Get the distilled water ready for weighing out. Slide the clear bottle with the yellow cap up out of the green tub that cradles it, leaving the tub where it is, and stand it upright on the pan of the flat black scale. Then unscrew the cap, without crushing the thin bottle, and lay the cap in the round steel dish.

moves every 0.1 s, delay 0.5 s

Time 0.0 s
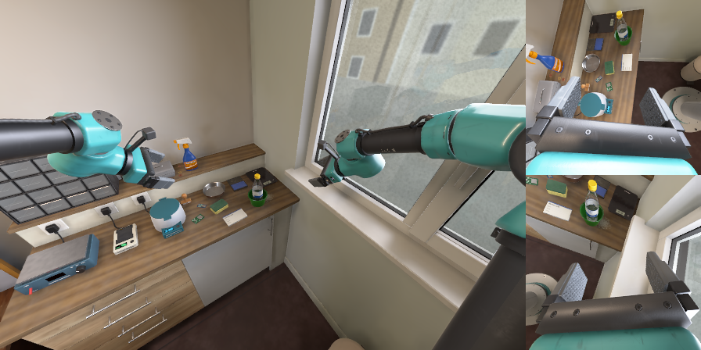C536 R548601399454565560551463578094 L418578369544565562551539423094

hold
R495502502500499501500
R488505504499498503500
R476510508498497506500
R466514511498496509500
R459518514498495512500
R455519516499495515500
R455519517499497516500
R459518517500498516500
R461518517501499516500
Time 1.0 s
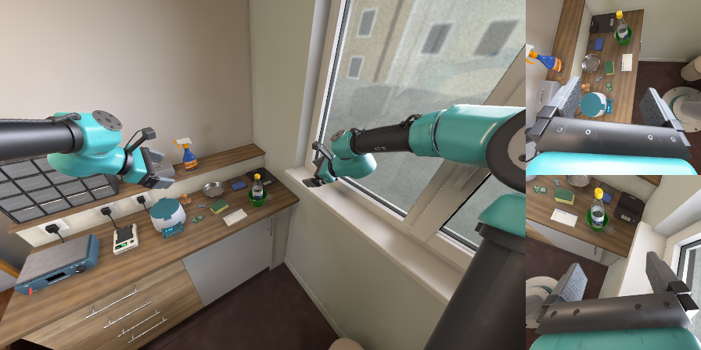C536 R540604401448563558550468580094 L418578369544565562551539423094

R465517516502501516500
R468516515503503516500
R472516516503505515500
R475516516503508514500
R478516515503510513500
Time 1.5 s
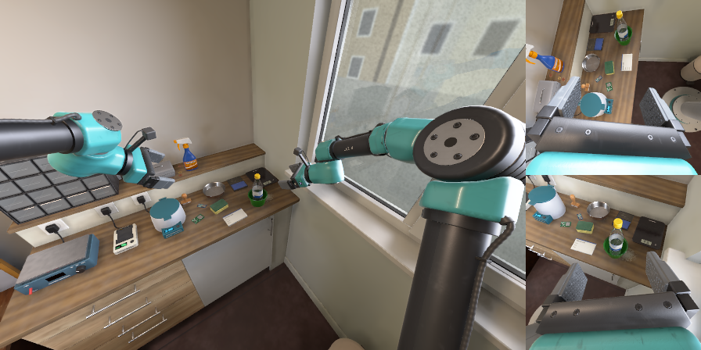C536 R515615411428545553552484584094 L418578369544565562551539423094

R481515515503511511500
R485514515503512509500
R489513513503512506500
R492512510502512504500
R496507506501508502500
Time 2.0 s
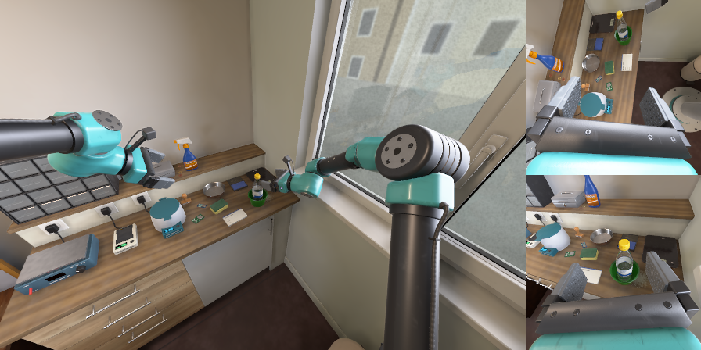C536 R499624419426522563564496577094 L418578369544565562551539423094

hold
hold
R500501500
R499509503500501500500
R497519506499501499500
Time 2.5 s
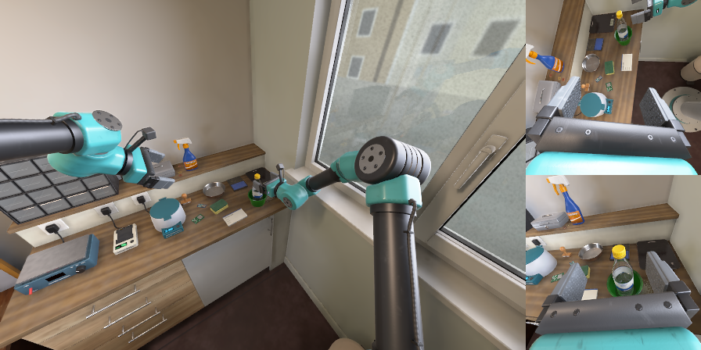C536 R494630425438513577578500563094 L418578369544565562551539423094

R495531509
R494538512498500499497
R492536515498500498500
R490528517
R489519517499501499497
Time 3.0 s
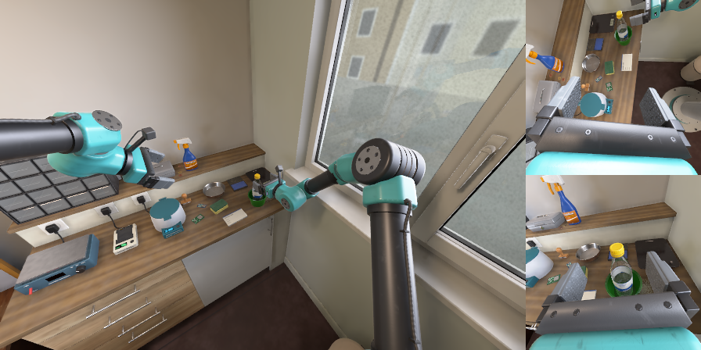C536 R494633427440513579579500561094 L418578369544565562551539423094

R488512517
R489507516500500500497
R490505513
R494501508500500500497
hold
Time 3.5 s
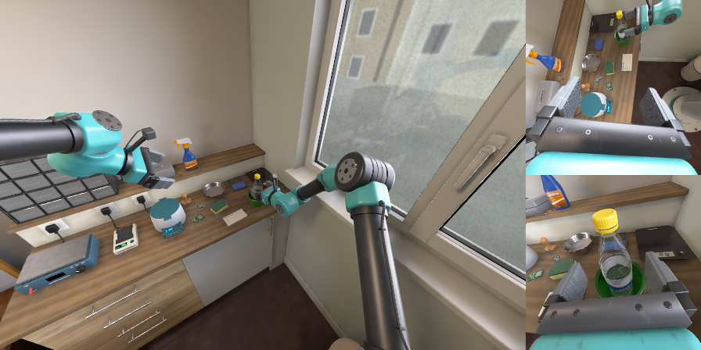C536 R488651435440517578579500561088 L418578369544565562551539423094

R501500500500500500497
hold
R500500500500500500497
hold
R500500500500500500497
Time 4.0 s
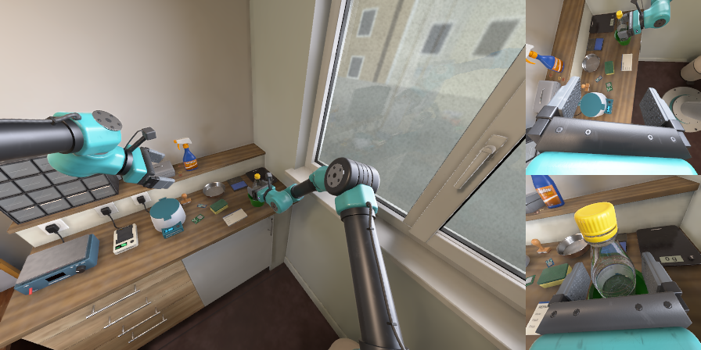C536 R484653441440517578579500561082 L418578369544565562551539423094

hold
R500500500500500500497
hold
R500500500500500500497
hold
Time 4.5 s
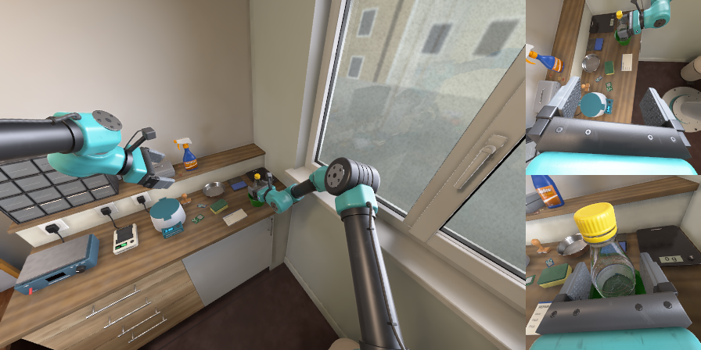C536 R484653441440517578579500561073 L418578369544565562551539423094

R500500500500500500497
hold
R500500500500500500497
hold
R500500500500500500497
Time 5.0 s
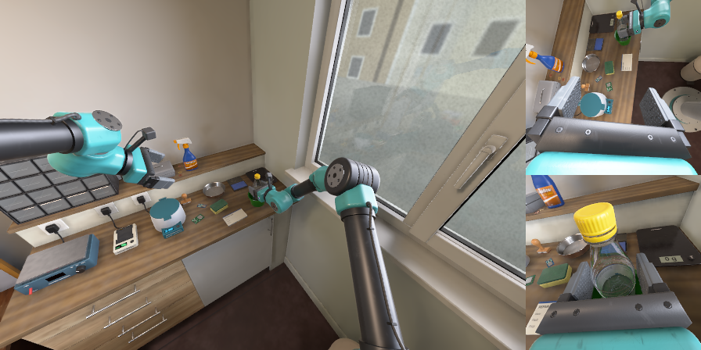C536 R484653441440517578579500561067 L418578369544565562551539423094

hold
R500500500500500500497
hold
R500500500500500500497
hold
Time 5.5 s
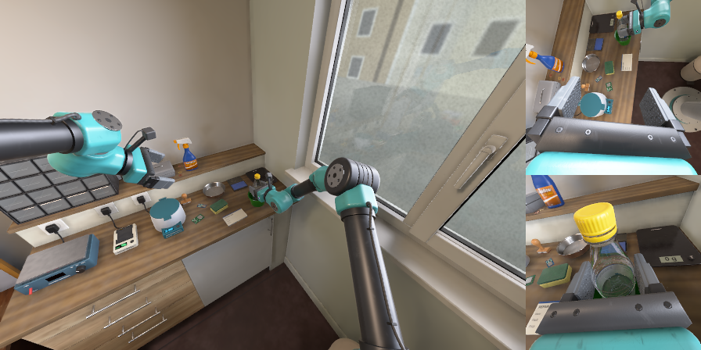C536 R484653441440517578579500561058 L418578369544565562551539423094

hold
R500499500500500500497
R500491500
R500480500
R500467500
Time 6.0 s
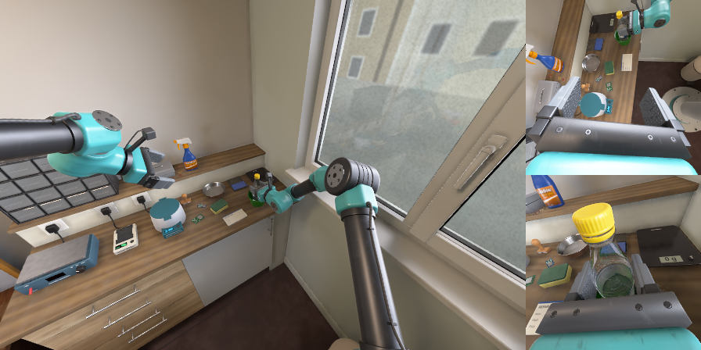C536 R484653441440517578579500561053 L418578369544565562551539423094

R500460500
R500465500
R500477500
R500488500
hold
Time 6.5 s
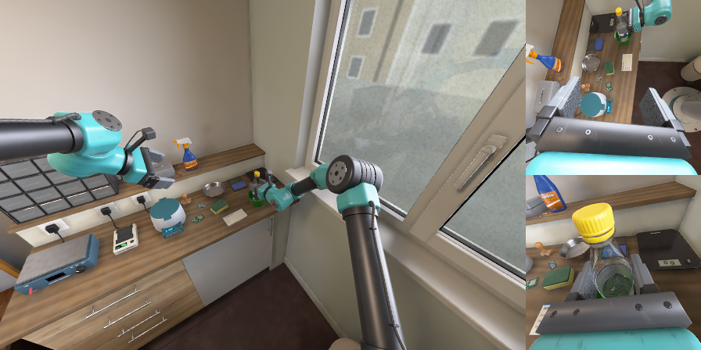C536 R484645441440517578579500561052 L418578369544565562551539423094

hold
hold
R500500510500501500500 L503501503502505504460
R500500520500503500500 L507503508505512510460
R499500533500504500500 L512505514508521517460
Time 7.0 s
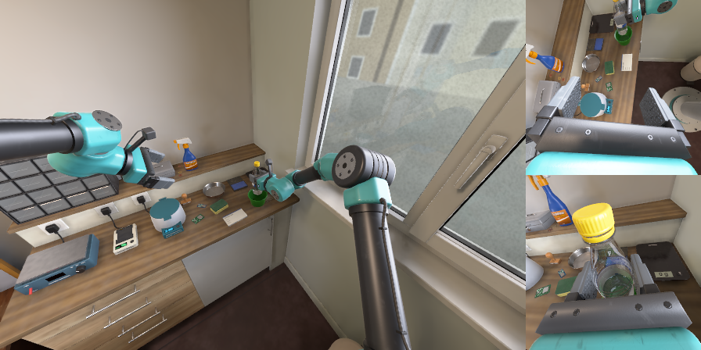C536 R484634441440517578579500561052 L418578369544565562551539423094

R499500542500505500500 L516506517511528522467
R499502548500505500500 L520508522515535526500
R500502548500505500500 L521509524517539527500
R500504546500506500500 L522510526517541528500
R500504542500505499500 L522509525517542528500
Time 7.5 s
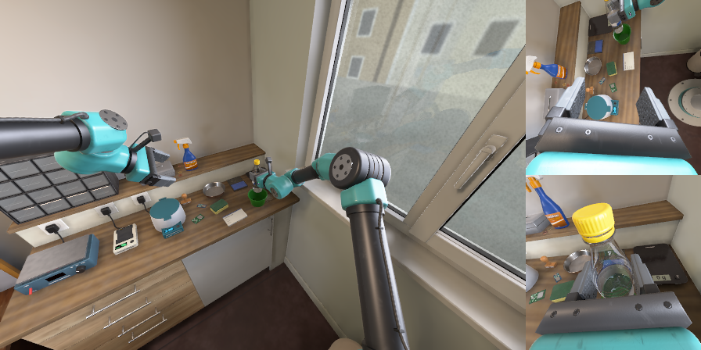C536 R484634449443517580581500558052 L420579372545568558530550419072

R500504539500505500500 L522509525518543527500
R500504536500504500500 L521509526518543526500
R499507529500503500500 L521508525517542524500
R500509526500504500500 L522509526517544524500
R500515520 L521509525517544523500
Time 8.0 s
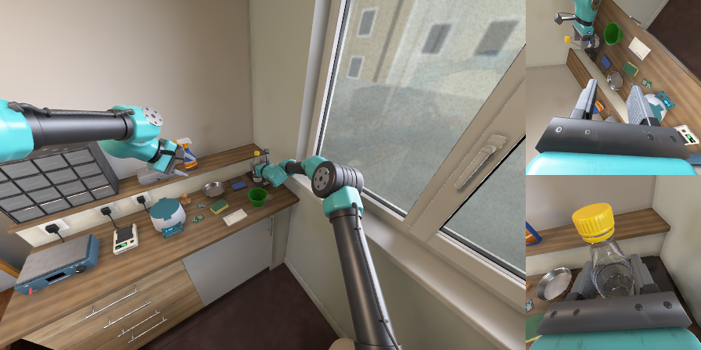C536 R484635472450517585586500551052 L431583384546575548454566441048

R500520515500502500500 L521509526517544523500
R500520508 L519508523515539520500
R501518504 L517507521513535517500
R500510501 L512505515509526513500
R500504500 L508503510506517508500
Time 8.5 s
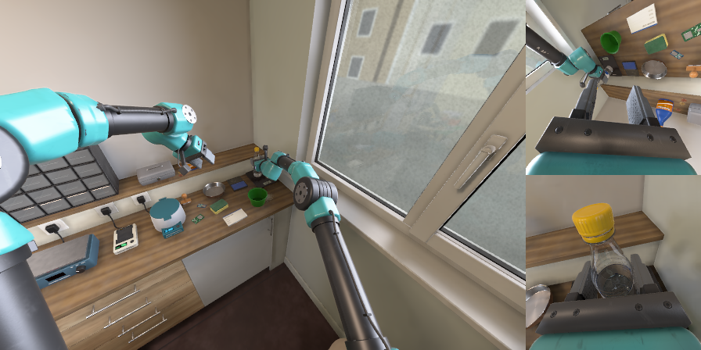C536 R483640489455517588589500546052 L444589400541584536410531530048

L504501504503508504500
hold
hold
L499500500
hold
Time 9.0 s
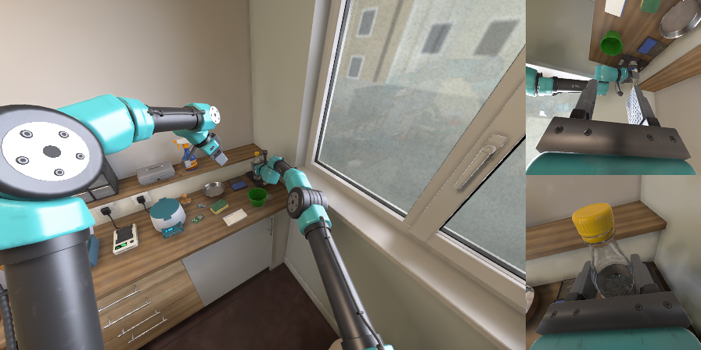C536 R483648491456517588589500545052 L451592409535588532437497578048

hold
R500501500
R500503500
R500505500
R500505500
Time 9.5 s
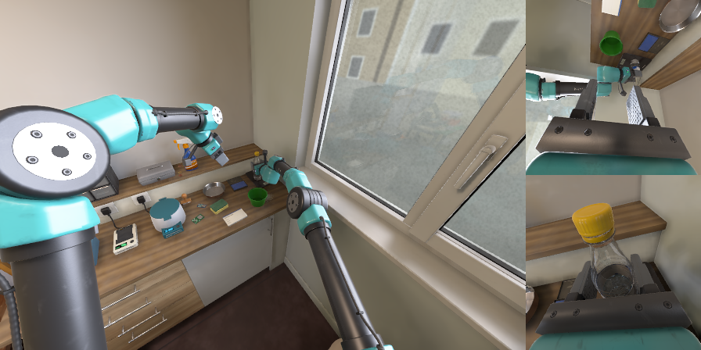C536 R483648491456517588590500545052 L452592410534588532439495579048

R500505500
R500500500
hold
hold
hold
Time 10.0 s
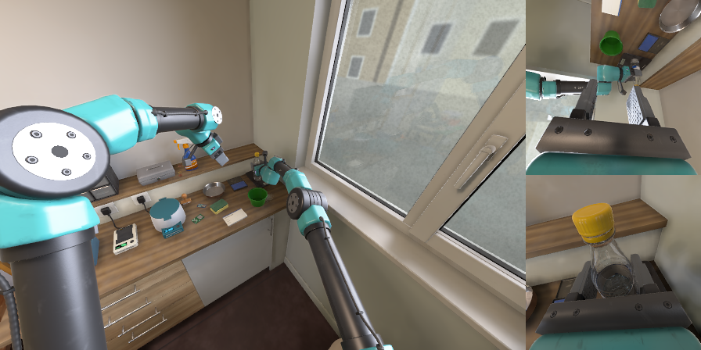C536 R483649492456517588590500545052 L452592410534588532439496579048

hold
hold
R500500500500500500511
hold
hold
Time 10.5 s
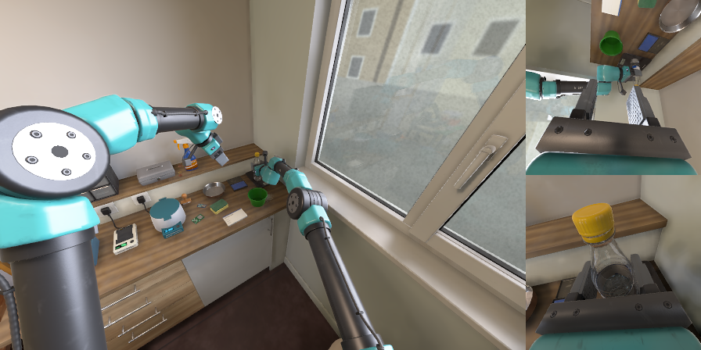C536 R483649491456517588589500545052 L452592410534588532439496579048

hold
hold
hold
R500500500500500500497
hold
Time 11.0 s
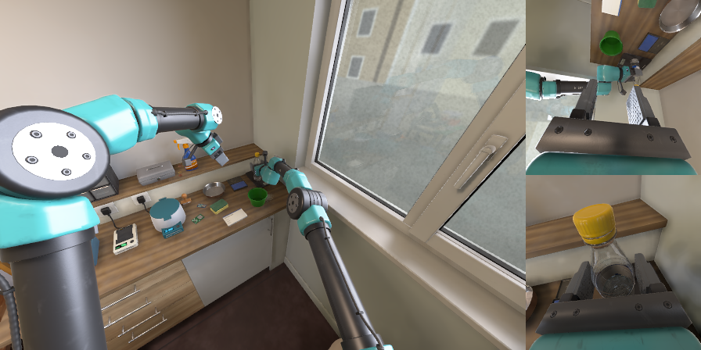C536 R483649491456517588589500545063 L452592410534588532439496579048

R500500500500500500497
hold
R500500500500500500497
hold
R500500500500500500497
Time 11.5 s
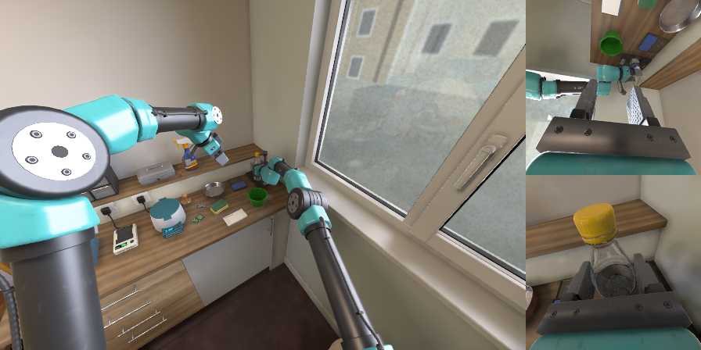C536 R483649491456517588589500545060 L452592410534588532439496579048

hold
hold
hold
R500492500 L502501503502507503500
R499485499500500499500 L504503507505515507500
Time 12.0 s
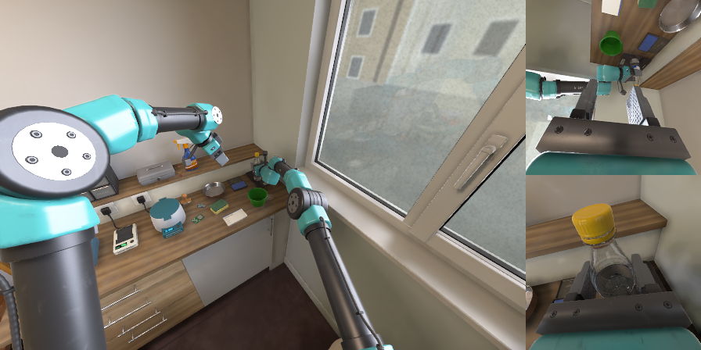C536 R483649491456517588590500545054 L452592410534588532439496579048

R495483495502497498500 L507505512507525512500
R492488490504494498500 L509507517510533516500
R490494485506491497500 L511509521511541519500
R488499483508489497500 L512510524512545521500
R488502484508489497500 L512512526511546521500
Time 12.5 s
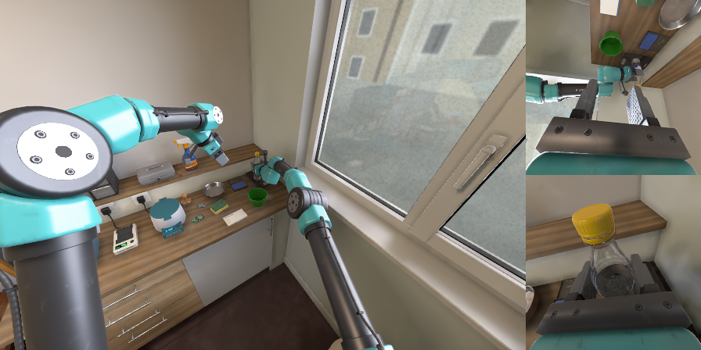C536 R483647491456517588589500545053 L452592411534589531445492583048

R489500485508490497500 L512512527510546520500
R489500485508490497500 L513514531510548521500
R490502486507490497500 L514516533510547521500
R490501486507490497500 L516520539509546521500
R490500486507490497500 L515522543508542519500
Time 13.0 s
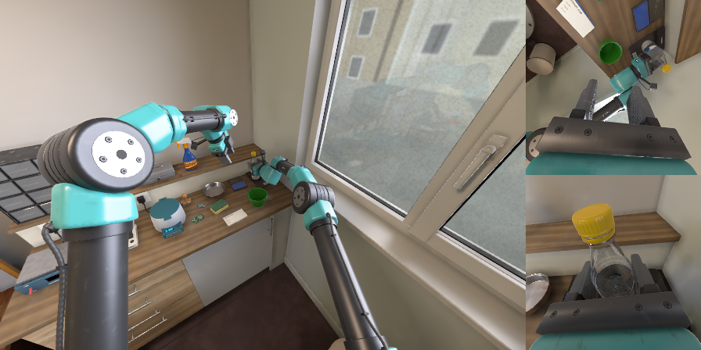C536 R478644484443510582581489557053 L458597423522594527527467590048

R490501486507490497500 L513525544508530514500
R491501487507490497500 L510523540508517509500
R492501488506491497500 L507518530506507504500
R493500490505493498500 L504513520504501500500
R496500494503496499500 L501506510
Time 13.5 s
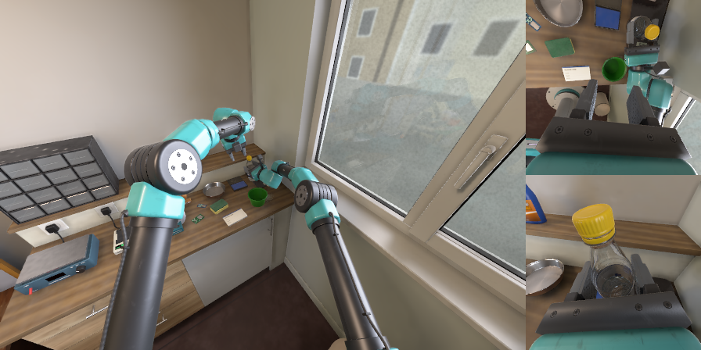C536 R472644477431504573570478568053 L465605440510595529591479537048

L500502503
L500499500501499500500
hold
L500500500
L500501501
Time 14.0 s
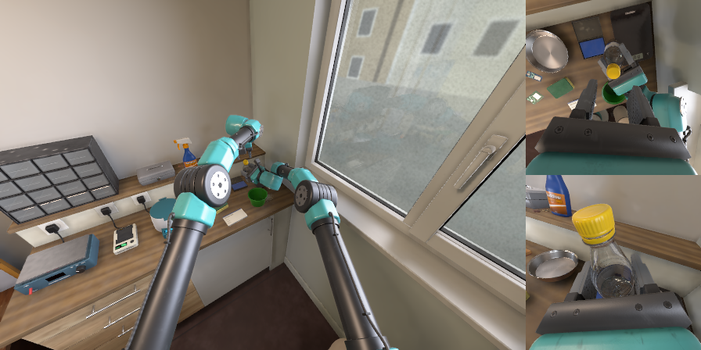C536 R468645470421500561557466575053 L469615456506593536598488513048

L500506503
L500513504
L500519506499500499500
L500521507
L501520507
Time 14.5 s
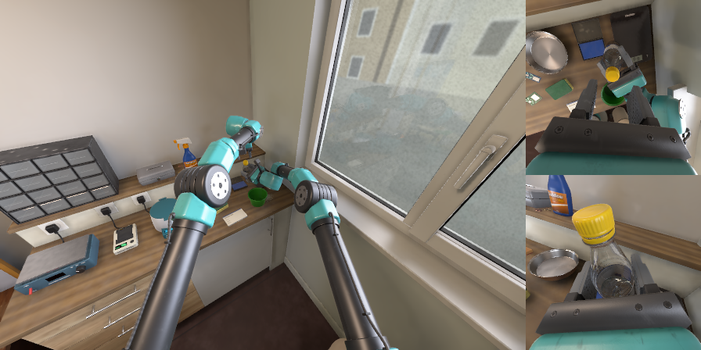C536 R468645470421500561557466575053 L469615457506593537598488514048

L501515506
L501513505
L500510504
L500506502
hold
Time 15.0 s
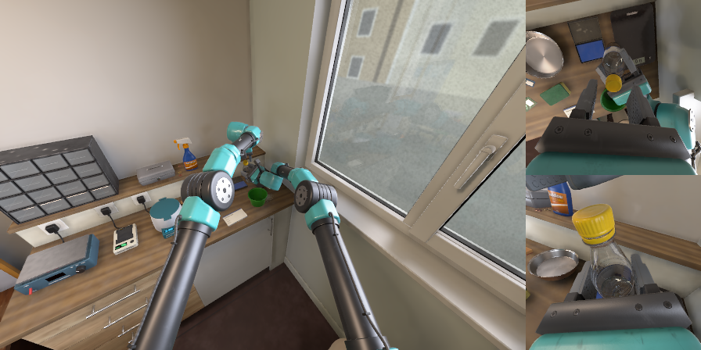C536 R468645470421500561557466575053 L469625460507593536598487514048

hold
L500499500500500500497
L500499500500500500496
L501500499500500500497
hold
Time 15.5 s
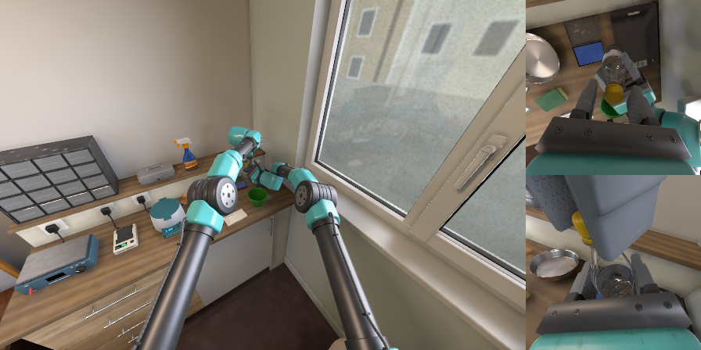C536 R468645470421500561557466575053 L469629462507593536598487514048

L500500500500500500497
hold
L500500500500500500497
hold
L500499500500500500497
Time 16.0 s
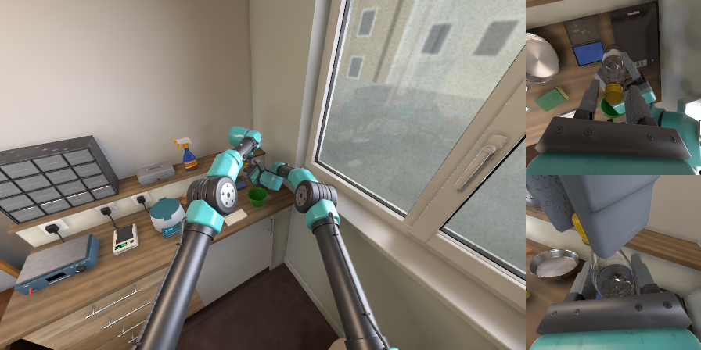C536 R468645470421500561557466575053 L469629461507593536598487514042

hold
L500500500500500500497
hold
L500500500500500500497
hold
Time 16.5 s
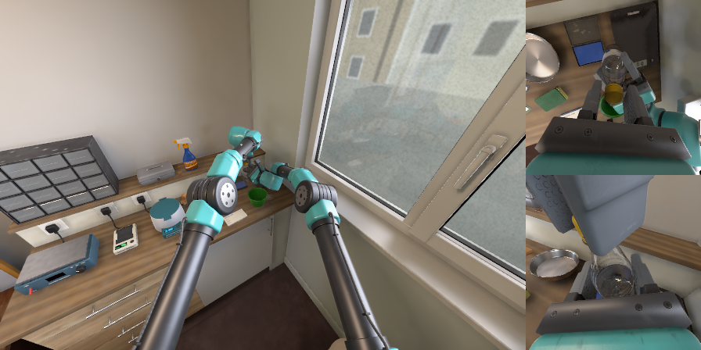C536 R468645470421500561557466575053 L469629461507593536598487514033

L500500500500500500497
hold
hold
hold
hold
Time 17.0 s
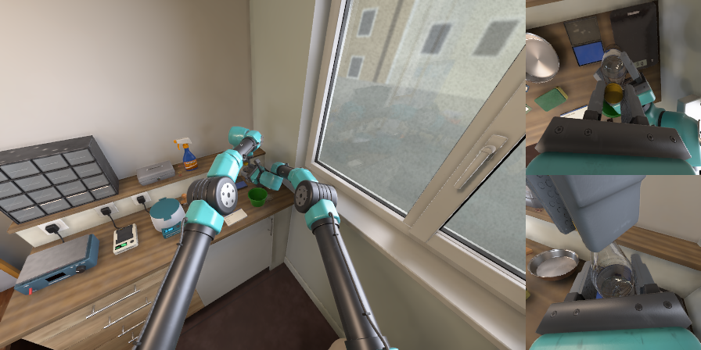C536 R468645470421500561557466575053 L469629461507593536598487514027

hold
R500499500500500500497
R500499500500500500496
R500499500500500500508
R500500500500500500508
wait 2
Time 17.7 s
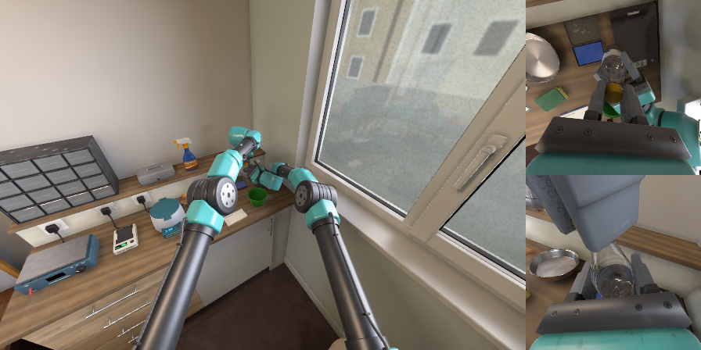C536 R468645470421500561557466575053 L469629461507593536598487514027

hold
hold
L500500500500492497497
L500500500499482493500
L499500501498470488500
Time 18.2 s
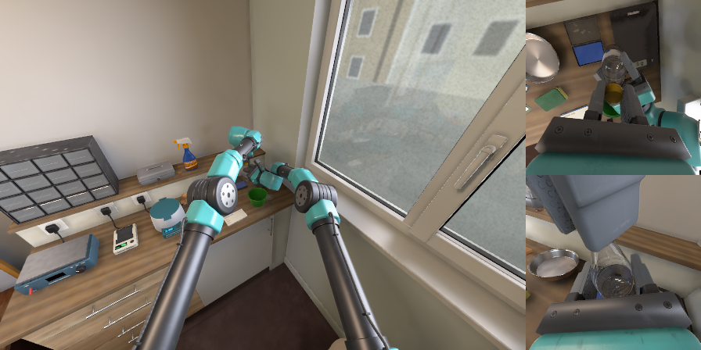C536 R468645470421500561557466575052 L469629461507593536598487514027

L500500501497461485500
L500499500497456483500
R500499500 L500500500497452482500
L499500500496451482500
L500500500496450481500
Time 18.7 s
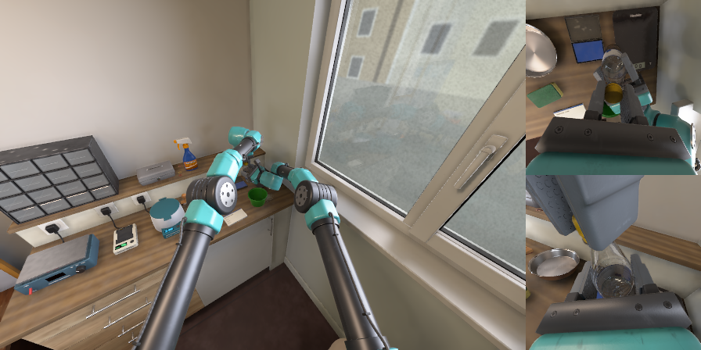C536 R468645470420501560557466575052 L469629461507593536595482526026

L500500500496450481500
L500499500496450481500
L500500500496451482500
L500500500496449481500
L500500499496450481500
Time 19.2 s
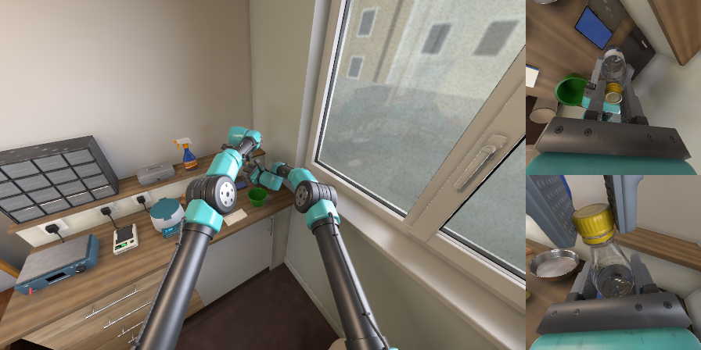C536 R468645470421500561557467575052 L469629461507593537536463586026

R500500500501500499500 L499500499495450481500
L500500500495450481500
L500500500495450481500
L500500499496450481500
L500500499496450481500
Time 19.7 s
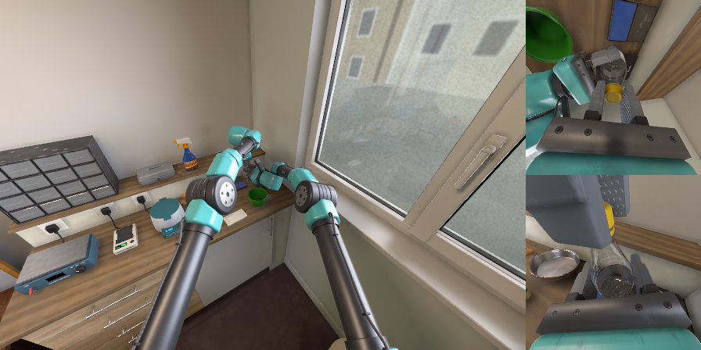C536 R468645470421500561557467575052 L469629462507593537432477570026

L500499499495451481500
L500500499495451481500
R500499500502500500500 L500500499496451481500
L500500499496451481500
L500499499495450481500
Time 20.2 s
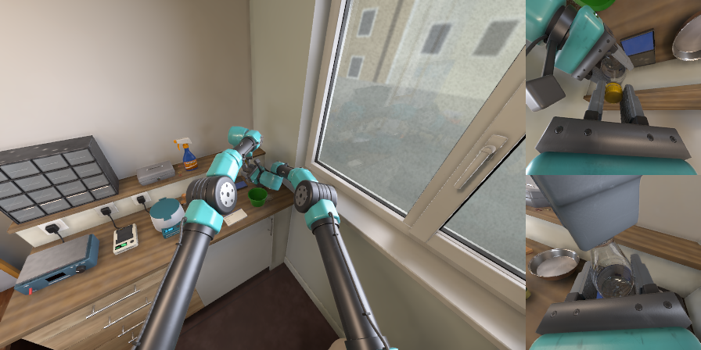C536 R468645470420501561557466575052 L469629461507592537402514485026

L500499500495451481500
R500500500 L500500500496451481500
L500500499496453481500
L500500499496460484500
L500499499497468488500
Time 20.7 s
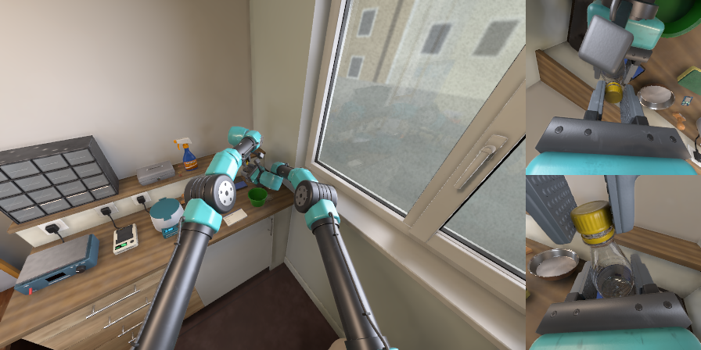C536 R468645470421501561557466575052 L469629461507592537454536419026

L500497499498482493500
R500500500500500500500 L499495498
L500497499
hold
L500500500
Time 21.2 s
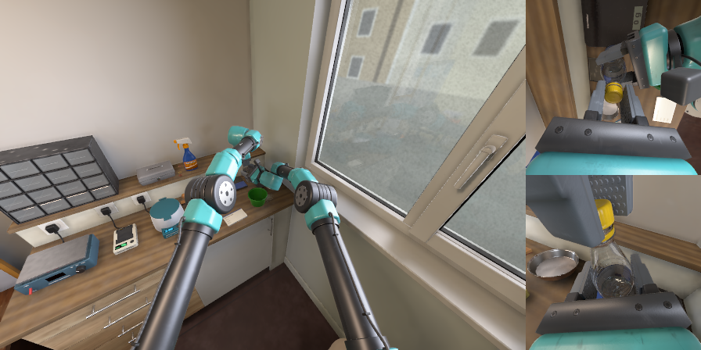C536 R468645470421500561557466575052 L469628461507593537550528418026

R500499500
L499499500501501501500
L499495499503504503500
L498490496506509505500
L493488495508512508500
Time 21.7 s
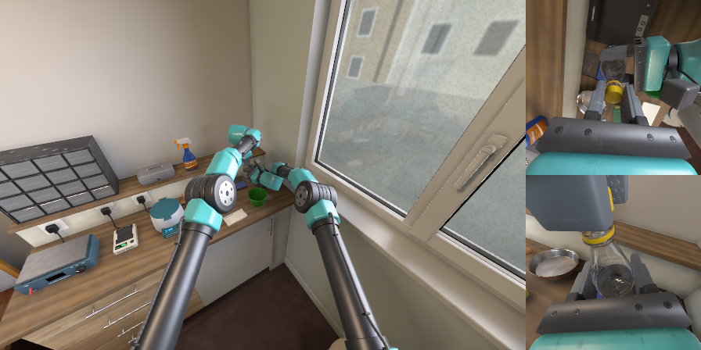C536 R468645470421500561557466575052 L469627461507593536559525423026

R500500501499501500500 L486491494509513509500
R503499505497503501500 L474501492507513508500
R506498509496506502500 L462511491505511507500
R509499512494509503500 L454523492503507505500
R510499514493510503500 L450531493500503504500
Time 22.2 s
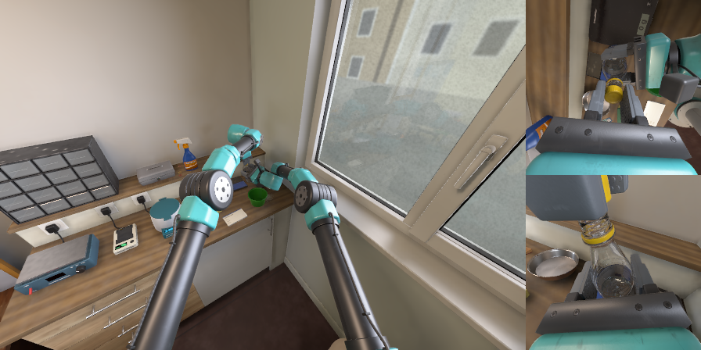C536 R468645470421500561557466575052 L469625460506591540552532421026

R510499514493509503500 L450538494498500503500
R510498514493510503500 L452542495497498502500
R510498514493510503500 L457545497496497501500
R510498514493510504500 L461548499496496501500
R510499514493510504500 L468548501496496500500
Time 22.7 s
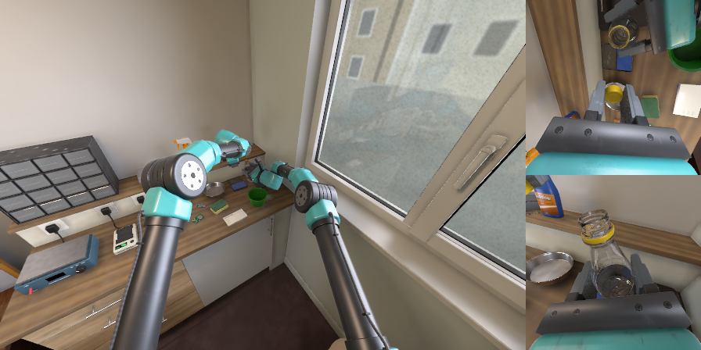C536 R471644475427503568566474571052 L450630455502587550529547417026

R511498515493510503500 L477545503497497500500
R513497517492511503500 L487535504498498500500
R513497518492512503500 L495523503498498500500
R511503515494510503500 L499510502
R508510511496506502500
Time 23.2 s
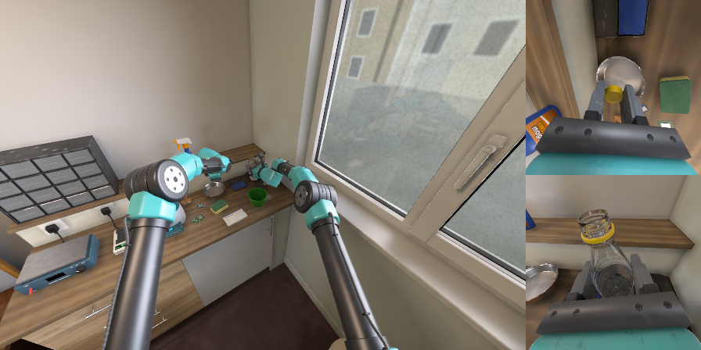C536 R476644482439508579578486562052 L427651454497589545531543415026

R504515506498503501500
R501513502 L500500500
R500510500
R500503500500500500527
hold
